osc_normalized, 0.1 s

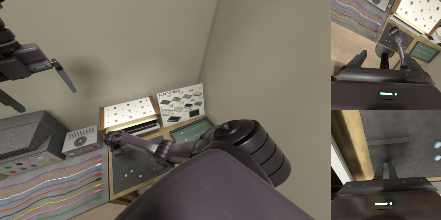R 550 -40 25, 0 0 -100, -93 38 0, 15. L 513 25 604, 0 0 -100, 0 -100 0, 110. Base. Head -43 47. Camera 116 -54 806, 50 -46 -73, -68 -73 0

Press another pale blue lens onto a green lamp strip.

[-0.059, -0.078, 0.063, 0.000, 0.000, 0.000, 0.99, 0.000, 0.000, 0.000, 0.000, 0.000, 0.000, -1.00, 0.000, 0.000, 0.000, 0.000, 0.000]
